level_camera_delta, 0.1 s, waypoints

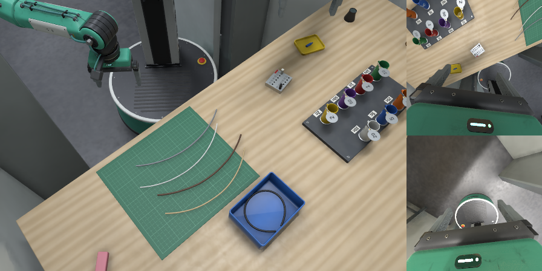R -266 809 631, 0 100 0, -100 0 -4, 110. L 236 547 632, 0 100 0, -100 0 -4, 110. Camera 1668, -1 88 48, 100 1 0

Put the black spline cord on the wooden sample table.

R500531500500500500500 L500500500
